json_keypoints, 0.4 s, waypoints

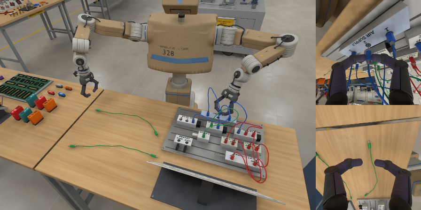R 374 -486 147, 1 0 -100, -96 29 -1, 26, tips 0 -21 130, 0 21 131. L 361 264 80, 33 -33 -88, 70 72 -1, 7, tips 0 13 130, 0 -11 131. Base. Camera 1178 94 871, -72 -16 -68, -18 98 -4
{"right": {"points": [373.0, -486.3, 267.3, 395.9, -493.1, 147.5, 352.3, -479.9, 147.1], "thumb": [0.0, -21.3, 130.0], "index": [0.0, 21.0, 130.6]}, "left": {"points": [320.8, 303.2, 186.0, 370.1, 273.7, 79.8, 351.1, 254.1, 80.0], "thumb": [0.0, 12.8, 129.8], "index": [0.0, -11.1, 130.6]}, "base": [0.0, 0.0, 0.000]}

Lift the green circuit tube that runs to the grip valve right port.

{"right": {"points": [373.3, -486.5, 267.1, 396.1, -493.3, 147.3, 352.5, -480.1, 146.9], "thumb": [0.0, -21.2, 130.0], "index": [0.0, 20.6, 130.8]}, "left": {"points": [322.1, 303.0, 185.8, 368.7, 270.7, 79.6, 354.7, 256.3, 79.8], "thumb": [0.0, -4.0, 118.6], "index": [0.0, 14.1, 112.4]}, "base": [0.0, -0.1, 0.000]}
